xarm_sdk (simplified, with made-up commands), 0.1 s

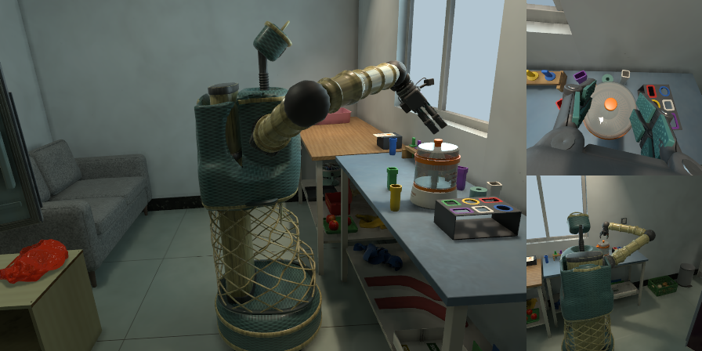R 660 -335 297, 65 -5 -76, -18 -98 -8, 68. Base. Camera 168 -1615 547, -9 95 -31, 100 7 -6
arm.set_servo_cartesian([660.4, -335.0, 296.7, -173.7, -40.3, -14.4])
arm.set_gripper_position(516)
base.move(0.0, 0.0, 0.0)

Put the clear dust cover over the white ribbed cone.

arm.set_servo_cartesian([635.3, -333.6, 332.3, -173.7, -40.2, -14.5])
